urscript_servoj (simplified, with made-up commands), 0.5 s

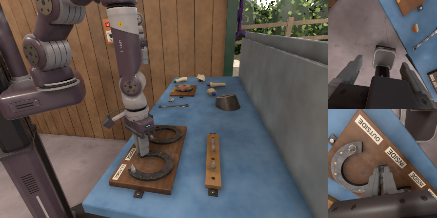R joints 53 43 13 124 -20 0 -43, 235 -424 44, -1 1 -100, -17 99 1, 12. L joints -9 33 7 87 0 54 9, 508 113 238, 0 0 -100, 0 -100 0, 94. Torso joints 819. Base. Camera 73 -873 390, 45 80 -40, 85 -52 -8
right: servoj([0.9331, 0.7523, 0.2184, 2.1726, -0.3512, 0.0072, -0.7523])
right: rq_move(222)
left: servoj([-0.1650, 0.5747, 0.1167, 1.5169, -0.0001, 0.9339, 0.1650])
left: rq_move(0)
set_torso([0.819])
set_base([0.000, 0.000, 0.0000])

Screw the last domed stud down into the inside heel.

right: servoj([0.9328, 0.7324, 0.2560, 2.1479, 0.2541, 0.0140, -0.1569])
right: rq_move(255)
set_base([0.000, 0.000, 0.0001])
